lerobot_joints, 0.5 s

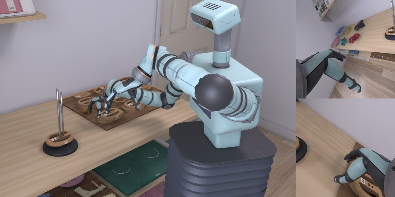R joints 8 31 7 113 37 -106 102, 458 -426 849, 23 11 -97, 49 -87 1, 57, tips 13 6 105, 18 75 106, 4 76 105. L joints 116 69 -79 127 113 -99 116, 431 119 1155, 0 0 -100, -100 0 0, 81, tips 13 10 103, 18 -89 104, 3 -90 105. Torso joints 258. Base. Camera 645 1101 1668, -26 -87 -42, -96 26 6
{"right_j1.pos": 8.4, "right_j2.pos": 30.9, "right_j3.pos": 6.6, "right_j4.pos": 113.1, "right_j5.pos": 36.8, "right_j6.pos": -105.8, "right_j7.pos": 102.4, "right_grip.pos": 70, "right_thumb_x.pos": 12.9, "right_thumb_y.pos": 5.9, "right_thumb_z.pos": 104.6, "right_index_x.pos": 17.8, "right_index_y.pos": 74.7, "right_index_z.pos": 105.8, "right_middle_x.pos": 3.7, "right_middle_y.pos": 75.6, "right_middle_z.pos": 105.4, "left_j1.pos": 116.2, "left_j2.pos": 68.7, "left_j3.pos": -78.8, "left_j4.pos": 126.6, "left_j5.pos": 112.6, "left_j6.pos": -98.6, "left_j7.pos": 115.6, "left_grip.pos": 100, "left_thumb_x.pos": 12.8, "left_thumb_y.pos": 10.3, "left_thumb_z.pos": 103.3, "left_index_x.pos": 17.8, "left_index_y.pos": -89.1, "left_index_z.pos": 104.2, "left_middle_x.pos": 3.4, "left_middle_y.pos": -89.6, "left_middle_z.pos": 105.2, "t1.pos": 258.5, "forward.pos": 0.0, "left.pos": 0.0, "turn_left.pos": 0.0}

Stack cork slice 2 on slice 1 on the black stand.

{"right_j1.pos": -11.8, "right_j2.pos": 38.6, "right_j3.pos": 20.9, "right_j4.pos": 119.3, "right_j5.pos": 46.4, "right_j6.pos": -92.0, "right_j7.pos": 91.3, "right_grip.pos": 71, "right_thumb_x.pos": 12.9, "right_thumb_y.pos": 4.2, "right_thumb_z.pos": 104.5, "right_index_x.pos": 17.8, "right_index_y.pos": 74.5, "right_index_z.pos": 105.2, "right_middle_x.pos": 3.7, "right_middle_y.pos": 74.0, "right_middle_z.pos": 105.4, "left_j1.pos": 116.1, "left_j2.pos": 68.6, "left_j3.pos": -78.8, "left_j4.pos": 126.5, "left_j5.pos": 112.4, "left_j6.pos": -98.6, "left_j7.pos": 115.6, "left_grip.pos": 100, "left_thumb_x.pos": 12.8, "left_thumb_y.pos": 10.3, "left_thumb_z.pos": 103.3, "left_index_x.pos": 17.8, "left_index_y.pos": -89.1, "left_index_z.pos": 104.2, "left_middle_x.pos": 3.4, "left_middle_y.pos": -89.6, "left_middle_z.pos": 105.2, "t1.pos": 259.0, "forward.pos": 0.0, "left.pos": 0.0, "turn_left.pos": 0.0}
